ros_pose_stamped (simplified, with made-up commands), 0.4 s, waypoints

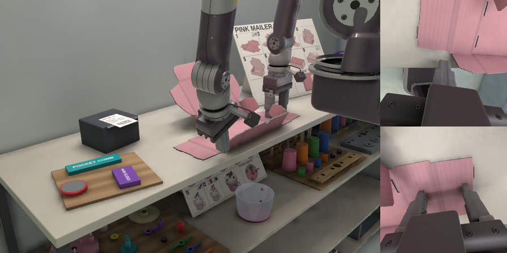R 440 -161 15, 0 0 -100, 3 -100 0, 64. L 342 197 36, 23 -40 -89, 0 -91 41, 0. Base. Camera -221 797 404, 70 -62 -36, -67 -74 -3
right_pose: {position: {x: 0.4398, y: -0.1611, z: 0.0147}, orientation: {x: 1.000, y: 0.015, z: 0.000, w: 0.001}}
right_gripper: {position: 0.0638}
left_pose: {position: {x: 0.3419, y: 0.1967, z: 0.0358}, orientation: {x: 0.972, y: 0.025, z: 0.111, w: 0.207}}
left_gripper: {position: 0.0000}
base: {forward: 0.0000, left: 0.0000, turn_left: 0.000}

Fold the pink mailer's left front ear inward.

right_pose: {position: {x: 0.4387, y: -0.1605, z: 0.0035}, orientation: {x: 1.000, y: 0.010, z: -0.002, w: 0.001}}
right_gripper: {position: 0.0640}
left_pose: {position: {x: 0.3319, y: 0.1592, z: 0.0287}, orientation: {x: 0.967, y: 0.030, z: 0.125, w: 0.220}}
left_gripper: {position: 0.0003}
